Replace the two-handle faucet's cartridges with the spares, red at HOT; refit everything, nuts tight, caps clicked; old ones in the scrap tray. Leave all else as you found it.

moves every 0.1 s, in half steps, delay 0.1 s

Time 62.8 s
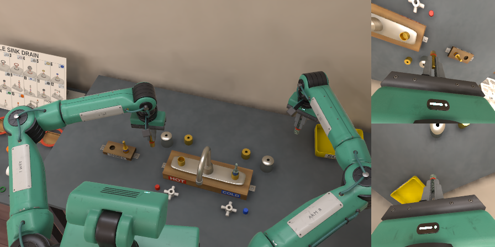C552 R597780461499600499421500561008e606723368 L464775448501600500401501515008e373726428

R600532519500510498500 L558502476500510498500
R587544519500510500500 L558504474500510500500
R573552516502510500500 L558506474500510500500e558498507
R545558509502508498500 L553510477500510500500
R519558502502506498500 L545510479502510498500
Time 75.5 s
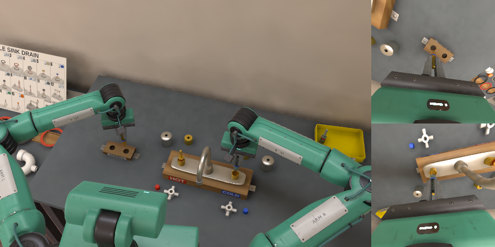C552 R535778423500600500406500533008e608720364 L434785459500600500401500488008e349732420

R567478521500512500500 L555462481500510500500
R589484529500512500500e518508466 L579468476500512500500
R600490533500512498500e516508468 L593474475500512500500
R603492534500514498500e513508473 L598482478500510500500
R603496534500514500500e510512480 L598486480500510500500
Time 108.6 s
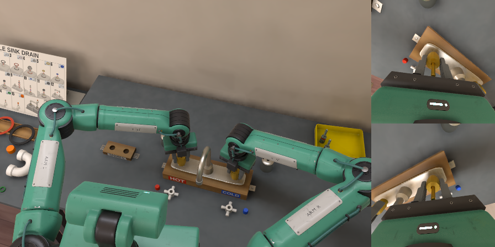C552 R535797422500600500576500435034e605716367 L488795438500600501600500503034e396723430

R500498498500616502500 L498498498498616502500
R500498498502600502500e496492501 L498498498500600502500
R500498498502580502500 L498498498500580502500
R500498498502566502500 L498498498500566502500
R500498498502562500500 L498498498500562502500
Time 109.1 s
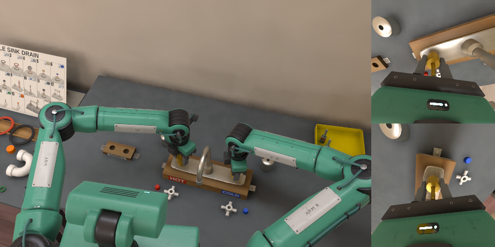C552 R534797422500600500498500400034e604713367 L488795438501600500566500425034e395727431

R500496498502550500500 L498498498500550502500
R500496498502538500500 L498498498500538502500
R500496498502528500500e496494503 L498498498500528500500e504498499
R497498496500524500500e491476504 L498498498500526500500
R497498496500518500510e469430508 L498498498502520500510
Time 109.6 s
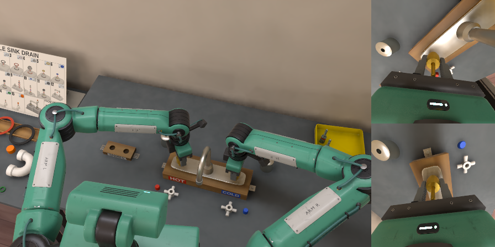C552 R535797422500600500461500408034e604713367 L488795438500600500533500406034e395728431

R497498496502478500508e484466503 L498498498502476500509
R500496498502426500500e516540497 L498498498502426500500
R504500497500396500500 L500498498500396502500
R502498500500392498500 L500498498500390500500
R496496499502390498500 L498498498502388500500
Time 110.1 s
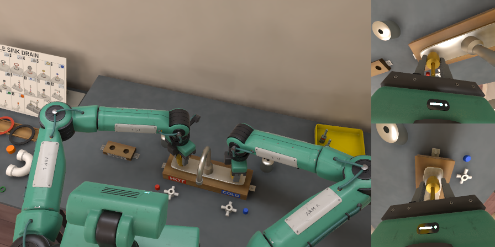C552 R535797422499600500508500400042e604712367 L488795438500600500572500431034e395726431

R496498499502390498500 L498498498502388502500
R500498498502392500500 L500498498500390500500
R500498498500392500500e500508502 L500498498500392500500e506484499
R498498498500390500500 L496498499502392500500
R496496499500390498500 L496498499502390500500
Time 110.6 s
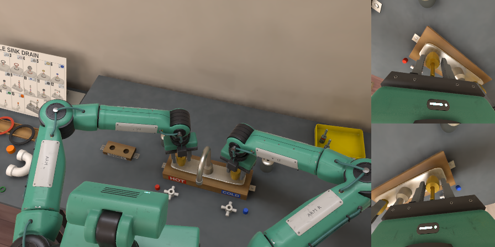C552 R535797422499600500587501451042e605716366 L488795438500600500597500523043e396723430

R497498496502390498500e500504502 L498500498500390500500
R498498498502390500500 L500498498500390500500
R500498498500390500500 L498496498500390500500
R500498498500400498460e499506504 L498496498502398500460
R498498498500452500460 L498498498502452500460
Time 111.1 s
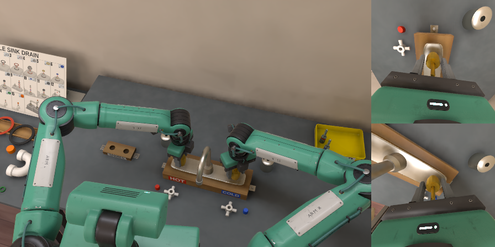C552 R535797422499600500589501545041e606718367 L488795438499600500535500594041e398719429

R498498498500516500465 L498498498500518498466
R498498498500556500500 L498498498500556498500
R498498498500564500500 L498498498500564500500
R498498498500564500500e498494502 L498498498500564500500
R498498498500564500500 L498498498500564500500
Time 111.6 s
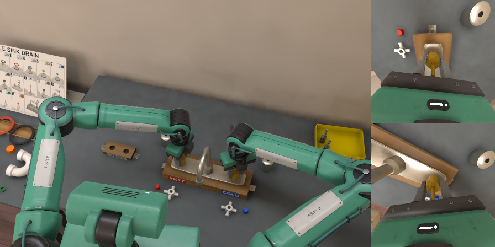C552 R535797422500600500597500525034e606718367 L488795438500600500555500583034e397719430

R498498498500498500500 L498498498500498500500
hold
hold
hold
hold
L498498498500526500500
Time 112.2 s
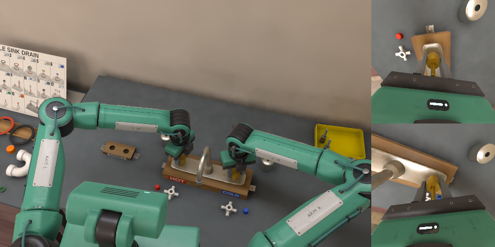C552 R535797422500600500598500520034e606717367 L488795438500600500559500580034e397720430

L498498498500554500500
L498498498500568500500
L498498498500570500500
L498498498500570500500
L498498498500570500500
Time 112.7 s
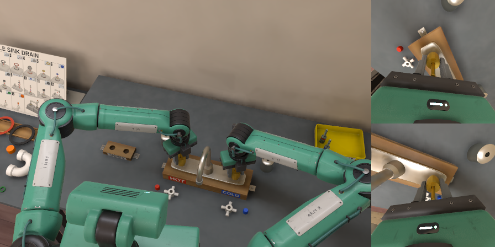C552 R535797422500600500598500520034e606717367 L488795438500600500588500548034e396722430

L498498498500570500500
R498498498500500500500 L498498498500482500500
hold
hold
hold
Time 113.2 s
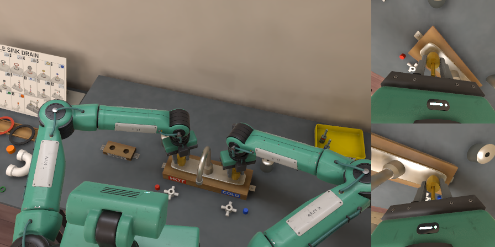C552 R535797422500600500598500520034e606717367 L488795438500600500595500532034e396723430

hold
R498498498500522500500 L498498498500518500500
R498498498500544500500 L498498498500540500500
R498498498500556500500 L498498498500556500500
R498498498500556500500 L498498498500556500500
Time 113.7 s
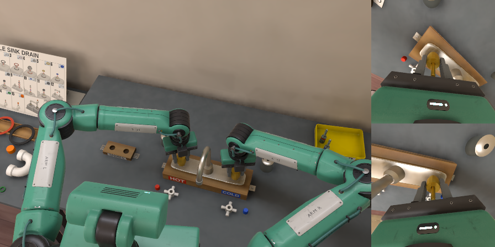C552 R535797422500600500600500502035e605717367 L488795438500600500599500517034e396724430

R498498498500536500500 L498498498500540500500
L497498496500522500500
R498498498500506502500
hold
R498498498500510500500
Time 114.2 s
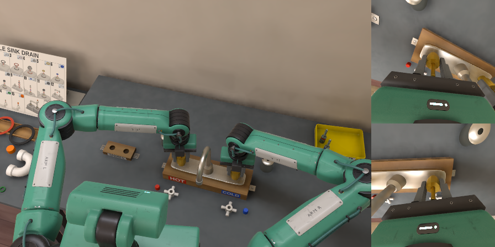C552 R535797422500600500598500483034e605717367 L488795438500600500600500496034e395725431

R498498498500528502500e496494503
R498498498500544502500
R498498498500538502500
hold
hold
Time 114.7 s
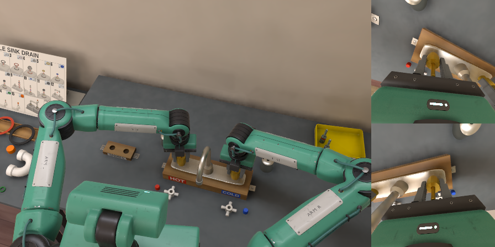C552 R535797422500600500593500464034e605716367 L488795438500600500600500496034e395725431

hold
R497498496500506500518 L497498496500504500518
hold
hold
hold
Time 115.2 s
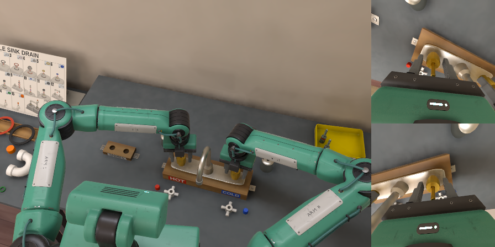C552 R535797422500600500592500461052e605716367 L488795438500600500600500495052e396725431

R498486498 L498486498
R498466498 L500464498
R498440498 L498438498
R499420496 L498418498
R502418498500490500500e497472486 L496418503500512500500
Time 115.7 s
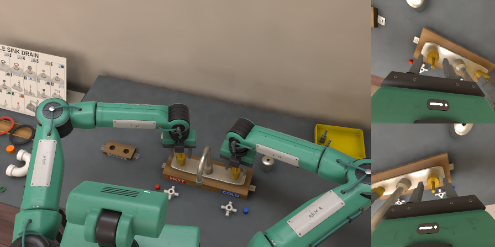C552 R535788422500600500592500461052e606715366 L488787438500600500600500494052e395721430

R507436503500470500500e498478488 L494436509500534500500
R521456512500448500505 L485460526500558500504
R541472522500430498500 L477474546500574500500
R557484531500420498506 L470488561498582500511
R568496535500416500500 L467498568498588500500
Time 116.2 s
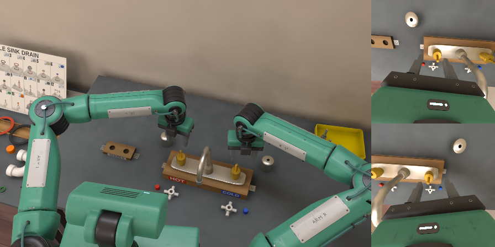C552 R541776426500600500600500500062e607712361 L484774445501600500588500452052e392717429

R571508537500414500507e510518490 L465510570500590500513
R571520537502414498500 L465520570502588500500
R566532536502414498500 L466532566500588500500
R562546532502414498500 L468546562500588500500
R550558527502414500500 L475558550500588500500
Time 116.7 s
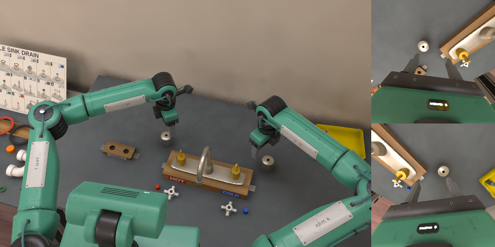C552 R559781436500600499572500569069e610718358 L476779464501600499528499404070e389724430

R535572520502414500500e502528510 L481570537502588500500
R520570510500430498500e498520513 L486570519500574500500
R509558502500456498500 L491562508500548500500
R500538498502480498500 L496540501502524500500
R498516498502492500500 L500518498
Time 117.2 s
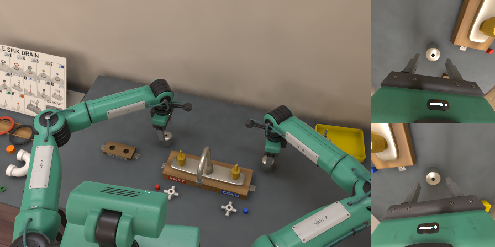C552 R566798439500600499522501598069e611725359 L473797471500600499468499405070e388735431

hold
L498498498500500500500
hold
L498498498
hold
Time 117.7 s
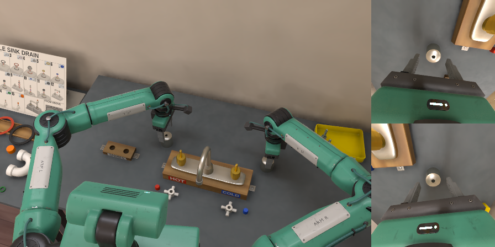C552 R566799439500600500520500598069e611726359 L473798471500600500466500406070e388737431

R498504498 L497506496
R498518498 L495518497
R498530498 L496530499e506508501
R498534498 L498534498e506512501
R500528498 L500526498
R498518498 L497518496
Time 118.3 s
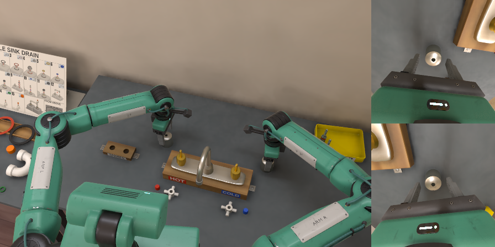C552 R566805439500600500520500598069e611728360 L473803471500600500466500406070e388738431

R497510496 L498510498
hold
R500498498
R500498498500500500460 L498498498500500500460
R498498498500500500460 L498498498500500500460
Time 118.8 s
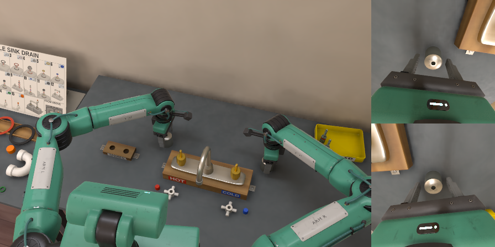C552 R566808439500600500520500598069e611728361 L473806471500600500466500406070e388740432

R498496498500500500460 L498498498500500500460
R498496498500500500460 L498498498500500500490
R498496498500500500490 L498498498500500500490
R498498498500500500490 L498498498500500500490
R498498498500500500490
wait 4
R498474498 L497476496
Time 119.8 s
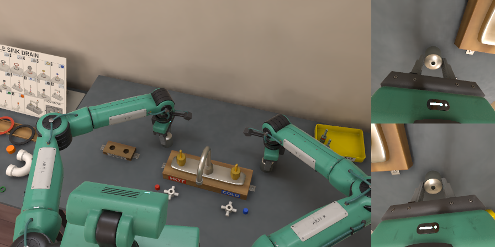C552 R566808439500600500520500598045e611729361 L473806471500600499466499406045e389740432

R498448498500496500500 L499450496500504500500
R493416495502476500500e499472494 L501416494500526500500
R488398490502452498500e498466492 L504398487500550500500
R474390483500436498500e495466497 L509388474500566500500
R460396475498430498500e494468499 L516394458500574500500
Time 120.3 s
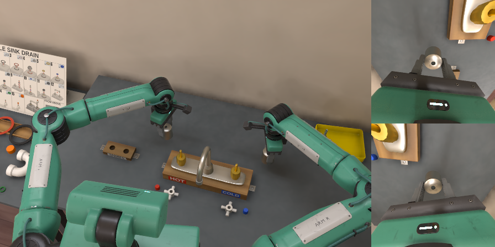C552 R565790439500600500497500600045e611724358 L474789469500600500444500417045e388732431

R443406469500428500500 L525406442498578500500
R429418461500424500500 L532420428498582500500
R415442454500420500500 L538442415500584500500
R407462452500418500500e484476522 L541462408500584500500
R411488453500418498500 L538486413498584500500
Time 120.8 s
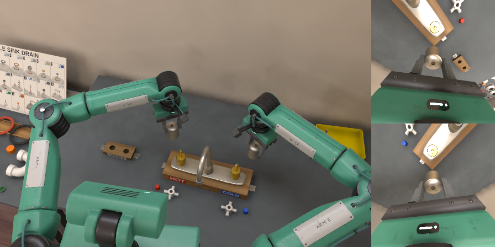C552 R548770429500600501434500576045e610717358 L482769452500600500403500475045e391722430

R424508458500422498500 L534508424498580500500
R452528473498442500500 L523528451498562500500
R477538488498464502500 L509538476500540500500
R491546496500482500500 L500546492500520500500
R495548497 L497548496
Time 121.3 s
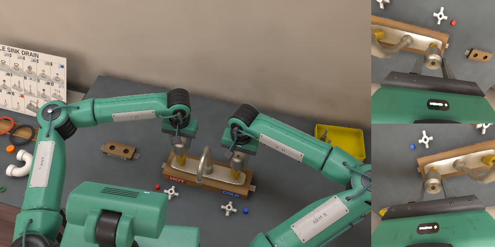C552 R535776422500600500405500533045e607716364 L488774439499600500404499529045e396724431

R498544498e501512506 L498544498
R500540498e499510506 L498540498
R498528498 L498530498
R498518498 L497518496
L497508496
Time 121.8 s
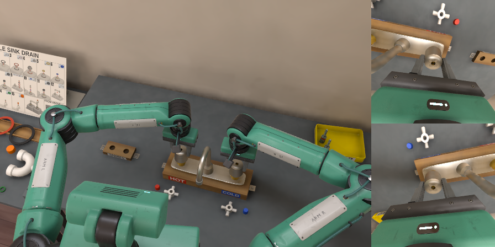C552 R535786422500600500405500532045e607720365 L488785439499600500405499530045e395731431

R498502498 L498502498
hold
hold
hold
R498514498 L498514498
R498530498 L498532498
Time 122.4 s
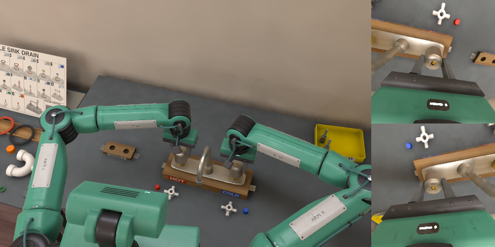C552 R535787422500600500405500532045e607721365 L488786439499600500405499530045e395731431

R498540498 L498540498
R498536498 L498534498
R500520498 L497520496
hold
hold
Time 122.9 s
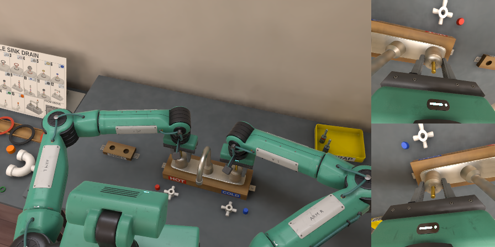C552 R535795422500600500405500532045e607724366 L488793439499600500405499530045e395736432

R498500498
R498498498
hold
hold
hold
R498498498500500500518 L498502498500500500518
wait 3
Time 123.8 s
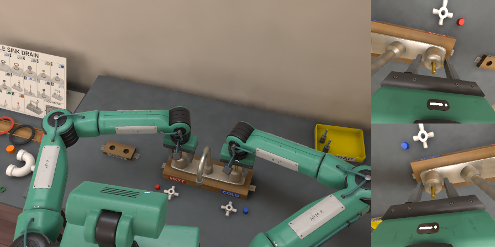C552 R535795422500600500405500532062e607724366 L488794439499600500405500530063e395736432

L498496498
R498482498 L498482498
R498464498 L500462498
R499440496 L500438498
R497426496 L497424496
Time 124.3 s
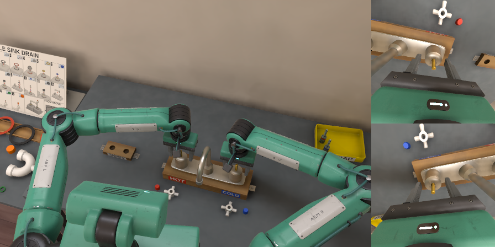C552 R535791422500600500405500532063e607723366 L488789439499600500405499530063e395734432

R496428491500492500500 L494428491500508500500
R493444483500480500500e498478492 L491444486500520500500
R488466462500466500500 L484466462500532500500
R481484436500458500496 L475484438500542500496
R475510417500452500500 L468510421500548500500
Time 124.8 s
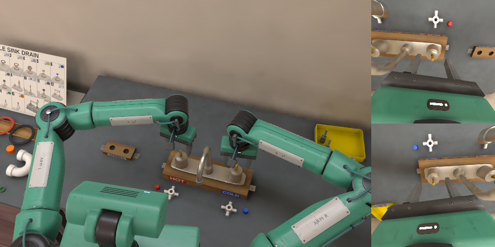C552 R533777417500600500401500515063e608718363 L486775433499600500411499545063e394727431

R474534413500450498500 L467534417498550500500
R477560425500450498500e512524489 L469562427498550500500
R482580440500452500500e505528497 L474580442498548500500
R488590460498456500500e503534505 L482590459500542500500
R493592473498460500500e500540512 L489592474500538500500
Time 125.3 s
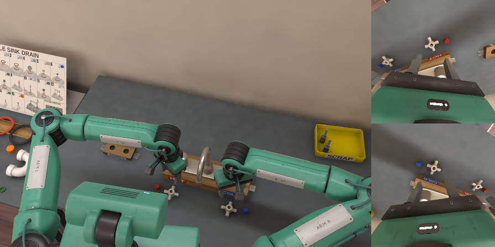C552 R528790398500600500404500471059e611723358 L479789416500600500439500579059e388734431

R495578487500472500500e497532515 L495578487500528500500
R497556495502486500500 L497556495500514500500
R497530496 L498530498500504500500
R497510496500498500500
R498500498 L498500498
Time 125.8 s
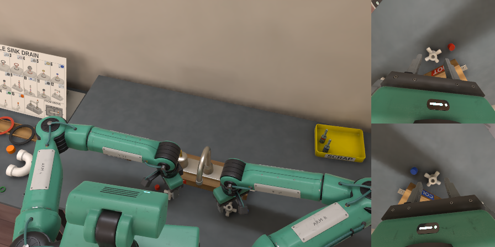C552 R528806396500600500411500455059e611730361 L478804413499600500453500588059e387743431

L498498498500500500500
hold
hold
R498510500 L500510498
R500522500500502498500 L500524498500502500500
R500530500 L500530498
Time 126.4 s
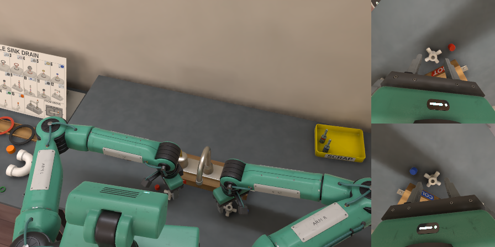C552 R528807396500600500411500455059e611731361 L478806413499600500453500588059e387744431

R498526500 L498528498
R498520498 L497520496
R498512498 L498514498
R498506498
hold
